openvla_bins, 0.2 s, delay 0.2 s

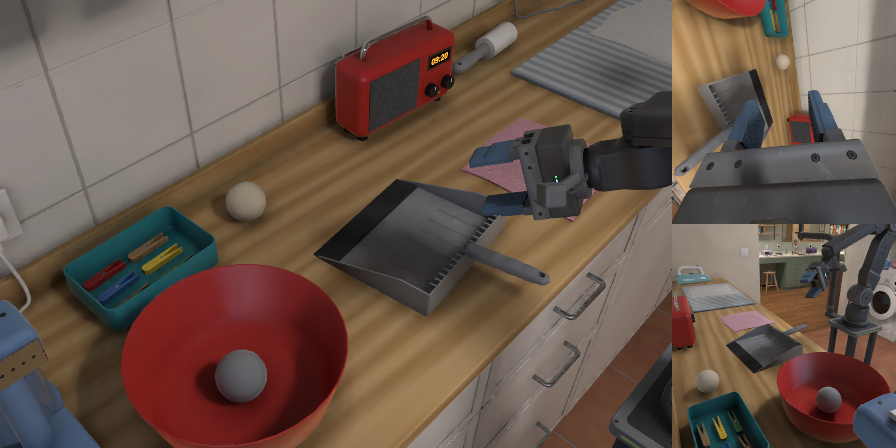R 188 -53 856, -87 10 49, -32 -87 -39, 55. Camera 792, -1 -74 -68

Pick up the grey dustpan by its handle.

134 134 151 82 151 167 149
